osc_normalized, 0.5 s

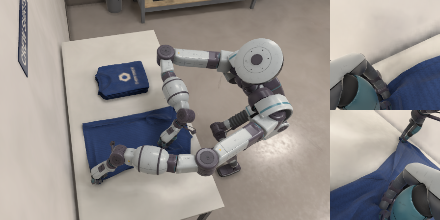R 656 93 22, 0 -1 -100, 98 21 -1, 0, tips 22 52 149, 30 71 152, 6 73 152. L 1081 195 21, 0 -1 -100, -98 -21 0, 1, tips 23 -50 149, 30 -70 152, 6 -74 152. Base. Camera 980 808 1509, -21 -53 -82, -96 29 6

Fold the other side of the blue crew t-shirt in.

[0.000, 0.000, 0.000, 0.000, 0.000, 0.000, 1.00, 0.000, 0.021, -0.001, -0.004, -0.022, 0.000, 0.000, -0.015, 0.002, -0.036, -0.005, -0.003, 0.000, 0.000, 0.000, 1.00, 0.005, -0.023, -0.001, -0.003, 0.028, -0.005, -0.001, 0.023, 0.000, 0.000, 0.000, 0.000]
